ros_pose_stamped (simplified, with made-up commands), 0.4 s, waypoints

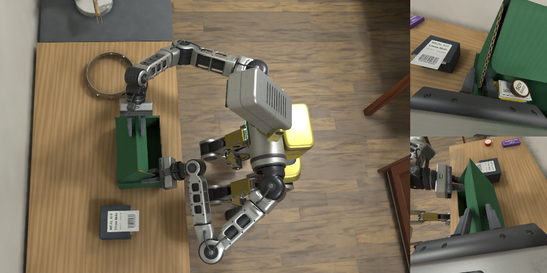R 508 -23 236, 5 70 -72, 100 0 7, 32. L 486 120 135, 86 -1 -50, -1 -100 0, 18. Base. Camera 477 473 1650, -14 -31 -94, -99 9 12
right_pose: {position: {x: 0.5083, y: -0.0235, z: 0.2365}, orientation: {x: -0.645, y: -0.665, z: -0.288, w: 0.244}}
right_gripper: {position: 0.0320}
left_pose: {position: {x: 0.4865, y: 0.1201, z: 0.1345}, orientation: {x: 0.867, y: -0.007, z: 0.498, w: 0.002}}
left_gripper: {position: 0.0184}
base: {forward: 0.0000, left: 0.0000, turn_left: 0.000}

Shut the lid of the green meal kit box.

right_pose: {position: {x: 0.5083, y: -0.0234, z: 0.2321}, orientation: {x: -0.647, y: -0.665, z: -0.285, w: 0.241}}
right_gripper: {position: 0.0311}
left_pose: {position: {x: 0.4555, y: 0.1200, z: 0.1355}, orientation: {x: 0.885, y: -0.008, z: 0.466, w: 0.000}}
base: {forward: 0.0000, left: -0.0001, turn_left: 0.000}
